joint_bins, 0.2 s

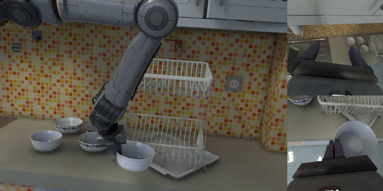R joints 40 93 -121 124 33 -34 -120, 246 -457 156, 57 -12 -81, 10 -97 22, 8. L joints 5 100 26 132 -63 3 -54, 470 332 624, 72 -23 -65, -30 -95 1, 94. Torso joints 621. Camera -681 -630 601, 97 9 -24, 11 -99 6

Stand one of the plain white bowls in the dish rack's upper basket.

130 157 141 126 101 155 138 0 128 128 128 128 128 128 128 255 128
